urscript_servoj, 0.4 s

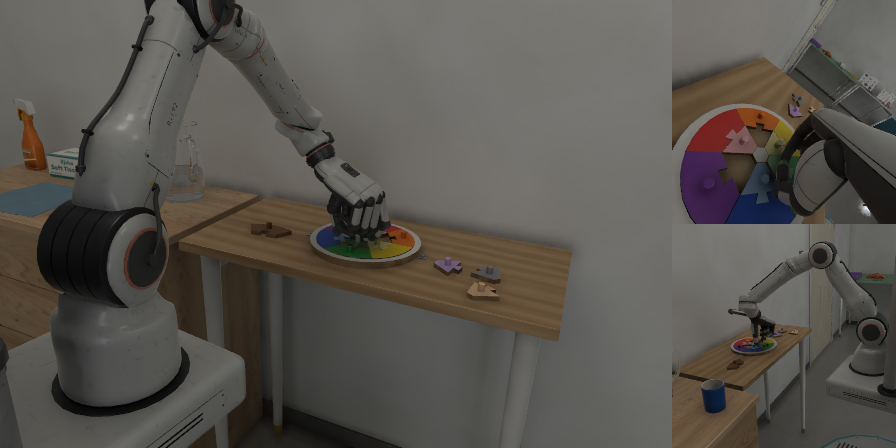R joints -11 30 97 -64 76 96, 649 -24 26, 0 -1 -100, 12 -99 1, 0, tips 24 51 154, 26 80 156, 9 64 89, -15 60 80, -31 59 72. Torso joints 421. Base. Camera -297 -545 469, 80 49 -35, 53 -85 2
servoj([-0.1956, 0.5154, 1.6969, -1.1172, 1.3201, 1.6827])
rq_move(255)
set_thumb([0.024, 0.051, 0.154])
set_index([0.026, 0.080, 0.156])
set_middle([0.009, 0.064, 0.089])
set_ring([-0.015, 0.060, 0.080])
set_little([-0.031, 0.059, 0.072])
set_torso([0.421])
set_base([0.000, 0.000, 0.0000])

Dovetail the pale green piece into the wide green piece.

servoj([-0.1914, 0.5245, 1.6982, -1.1085, 1.3069, 1.6857])
set_thumb([0.025, 0.057, 0.151])
set_index([0.027, 0.074, 0.153])
set_ring([-0.015, 0.061, 0.080])
set_little([-0.030, 0.059, 0.073])
